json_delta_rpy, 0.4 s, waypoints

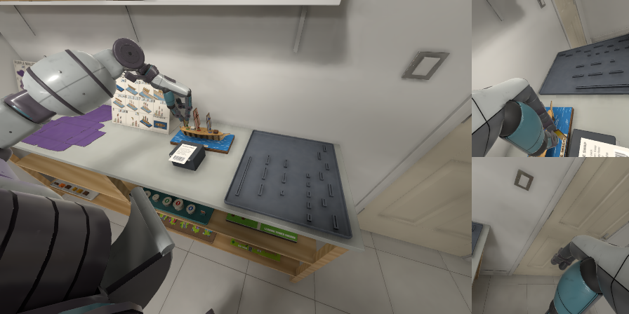R 648 -246 417, 0 0 -100, 100 0 0, 119, tips 21 -14 152, 30 130 154, 6 130 155. L 442 638 217, -1 -5 -100, -93 37 -1, 0, tips 21 -48 153, 25 -67 155, 9 -55 81. Base. Head 48 44. Camera 204 61 551, 49 53 -69, 74 -68 0

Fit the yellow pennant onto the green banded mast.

{"right": {"position": {"x": 0.1, "y": -0.2, "z": -0.3}}, "left": {"position": {"x": 22.1, "y": 60.0, "z": 14.6}, "rotation": {"roll": 1.5, "pitch": -1.5, "yaw": 26.6}, "thumb": {"thumb_x": 1.0, "thumb_y": -6.9, "thumb_z": -1.9}, "index": {"index_x": 1.1, "index_y": 6.7, "index_z": -2.1}, "middle": {"middle_x": 0.0, "middle_y": 0.0, "middle_z": -0.1}}, "base": {"forward": 0.1, "left": 0.1, "turn_left": 0.0}}
